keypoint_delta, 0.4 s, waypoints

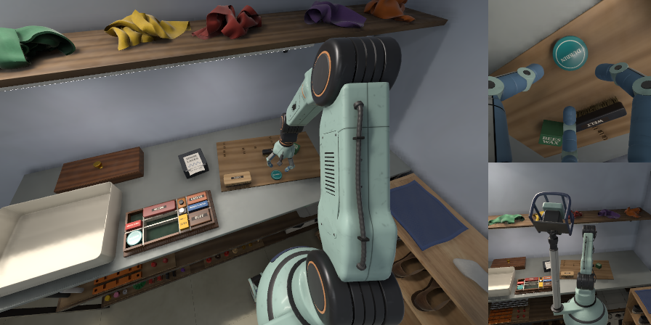R 172 674 505, 0 100 1, -64 -1 77, 68, tips 0 -42 147, 36 21 146, -36 21 146. Base. Head -18 53. Camera 765, 0 80 61, 100 0 0

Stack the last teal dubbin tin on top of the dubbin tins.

R492566483498500504504500497t500500500i500500500m500500500 B500500500
